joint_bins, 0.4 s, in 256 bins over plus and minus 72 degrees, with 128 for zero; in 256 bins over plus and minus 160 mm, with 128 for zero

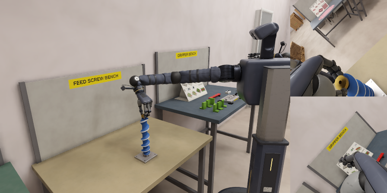R joints 39 25 -3 136 -113 70 -88, 438 -66 594, -1 100 -6, 100 1 5, 96, tips 15 -12 123, 21 106 124, 4 106 125, -13 107 122, -28 104 102. L joints 68 72 102 55 -117 -97 93, -113 742 301, 0 0 -100, 72 70 0, 27, tips 15 -26 124, 23 -68 125, 6 -67 125, -10 -43 56, -22 -42 51. Torso joints 777. Camera -1236 565 731, 95 14 -27, 13 -99 -4

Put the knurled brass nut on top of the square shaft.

128 128 128 128 128 128 128 255 128 128 128 128 128 128 128 128 128 128 128 128 128 128 128 128 137 135 114 125 118 149 32 128 128 128 128 128 128 128 128 128 128 128 128 128 128 128 128
